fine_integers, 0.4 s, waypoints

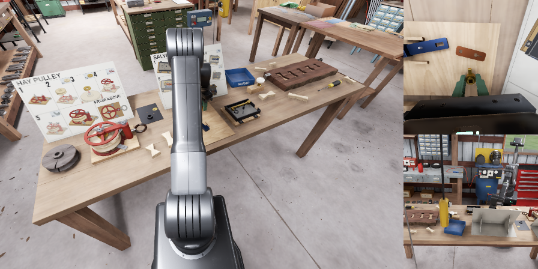R 687 -120 27, 0 0 -100, 90 43 0, 23. Base. Camera -89 -11 663, 66 -9 -74, -13 -99 0
68749,-12043,2688,16757,26543,10,2300,0,0,0

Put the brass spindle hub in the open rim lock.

68177,-13248,8400,18090,25274,232,42,0,0,0
